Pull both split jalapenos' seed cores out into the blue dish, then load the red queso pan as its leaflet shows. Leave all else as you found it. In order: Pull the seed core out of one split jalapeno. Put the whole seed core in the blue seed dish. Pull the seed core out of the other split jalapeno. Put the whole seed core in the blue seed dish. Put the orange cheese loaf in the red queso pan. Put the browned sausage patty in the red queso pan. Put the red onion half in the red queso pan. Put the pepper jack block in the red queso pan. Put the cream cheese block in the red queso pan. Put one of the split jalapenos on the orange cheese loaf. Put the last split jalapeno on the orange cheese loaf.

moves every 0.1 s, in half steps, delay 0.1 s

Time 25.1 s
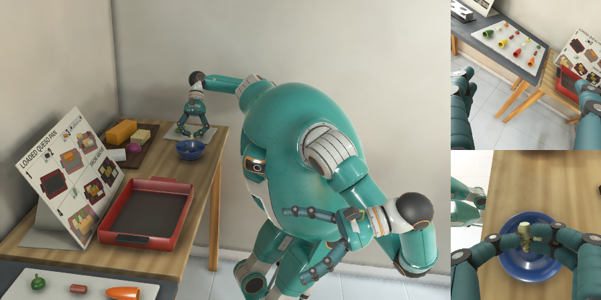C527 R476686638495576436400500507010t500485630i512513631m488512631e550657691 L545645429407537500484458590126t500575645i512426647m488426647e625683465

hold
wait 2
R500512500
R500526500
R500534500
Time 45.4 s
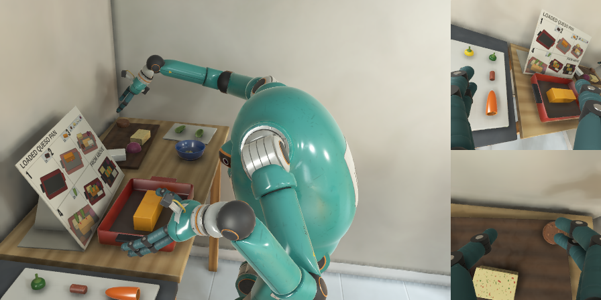C527 R401673688438577511507491599075t500453645i512546647m488546647e510645685 L466645444420537548532458585126t500575645i512426647m488426647e554683434

R509514572504522502500
R507510548502514501500
R503504524
hold
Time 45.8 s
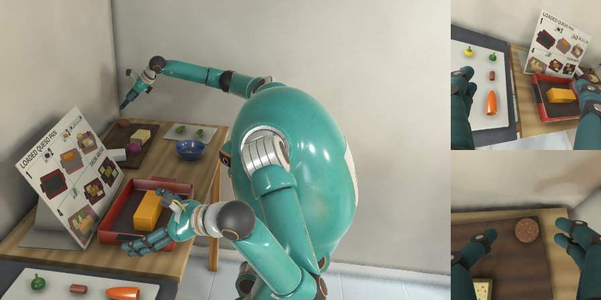C527 R402675700439577519518490598075t500453645i512546647m488546647e511645686 L466645444420537548532458585126t500575645i512426647m488426647e554683434

hold
hold
hold
R492520503
R486540506
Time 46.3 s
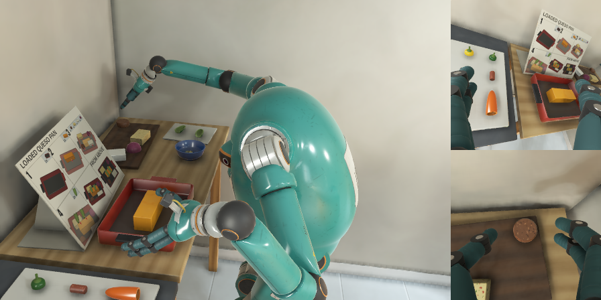C527 R402677700439577519518490598075t500453645i512546647m488546647e511645685 L466645444420537548532458585126t500575645i512426647m488426647e554683434

R478562509
R471572512
R473574509
R479564505
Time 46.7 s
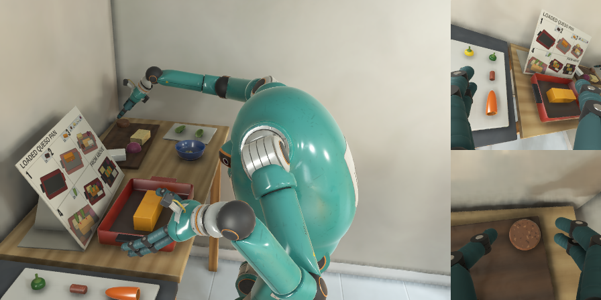C527 R397691702439577519518490598075t500453645i512546647m488546647e506651681 L466645444420537548532458585126t500575645i512426647m488426647e554683434

R487550503
R495538502
R499520502
hold
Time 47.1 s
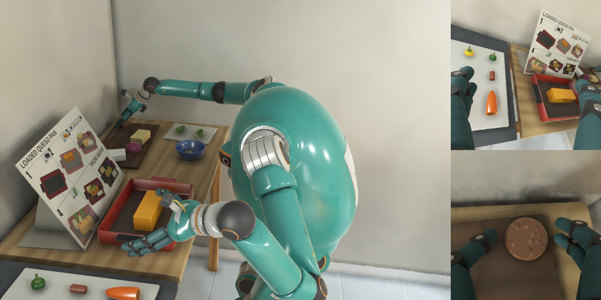C527 R395700703439577519518490598075t500453645i512546647m488546647e504655679 L466645444420537548532458585126t500575645i512426647m488426647e554683434

R500500500
hold
Rt500504500i500496500m500496500
Rt500512500i500488500m500488500
Rt500512500i500488500m500488500
Rt500511500i500488500m500489500
Rt500503500i500497500m500497500
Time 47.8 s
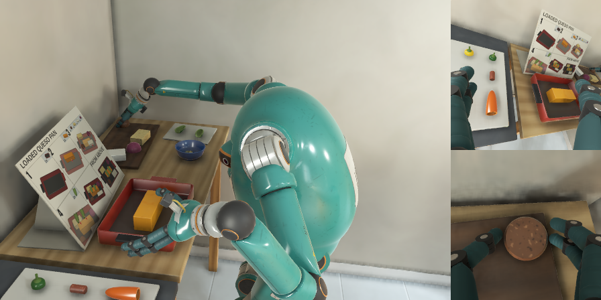C527 R395700703439577519518490598055t500464646i512535647m488536647e504655679 L466645444420537548532458585126t500575645i512426647m488426647e554683434

Rt500506499i500497499m500495499
R500496500t500508498i500496499m500493499
R500480500
R499460497t500509498i500495499m500490498
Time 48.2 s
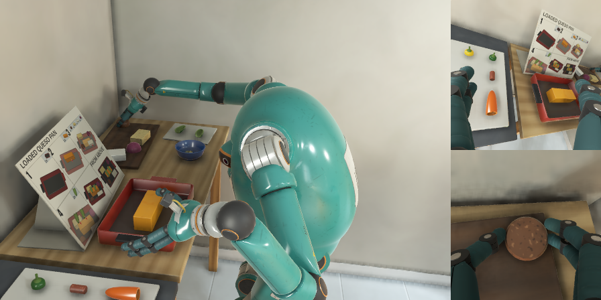C527 R395699703439577519518490598049t500466645i512530646m488535647e504654679 L466645444420537548532458585126t500575645i512426647m488426647e554683434

R505442485500496500500e508484511
R514436469500488500500t500508499i500497500m500489498
R524450440500476500500t500508499
R533470418500468500500
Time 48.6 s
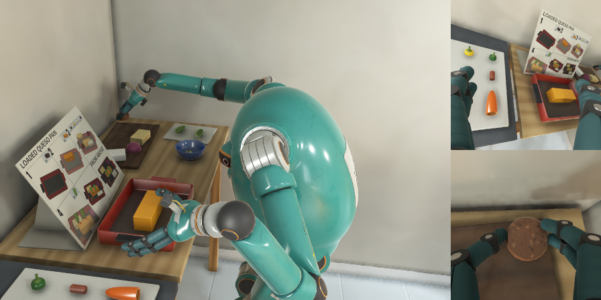C527 R397687698437576516512490599046t500468645i512526645m488535647e508650683 L466645444421537548532458585126t500575645i512426647m488426647e554683433

R537486405500464500500
R537488400500462500500
R536488399500462500500
R536488399500462500500t500507499
